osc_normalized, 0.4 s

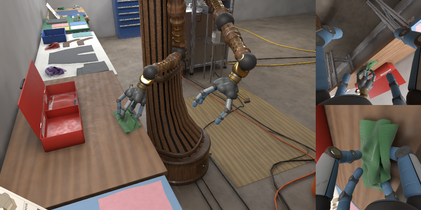R -51 -621 884, -37 -49 -79, 90 2 -43, 50, tips 0 -34 179, 38 -1 178, 0 36 179, -34 0 179. L 406 -546 991, -44 -40 -81, 70 -72 -2, 160, tips 0 89 179, 90 0 179, 0 -90 179, -90 0 179. Base. Camera 654 -1505 1599, -42 75 -51, 88 47 -3

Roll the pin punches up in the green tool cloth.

[0.008, -0.002, 0.016, 0.000, 0.001, -0.015, 0.34, 0.000, -0.037, 0.000, 0.018, 0.004, 0.000, -0.005, 0.031, 0.001, -0.035, 0.000, 0.000, 0.000, 0.000, 0.000, 0.000, 0.000, 0.000, -0.63, 0.000, 0.000, 0.000, 0.000, 0.000, 0.000, 0.000, 0.000, 0.000, 0.000, 0.000, 0.000, 0.000, 0.000, 0.000]
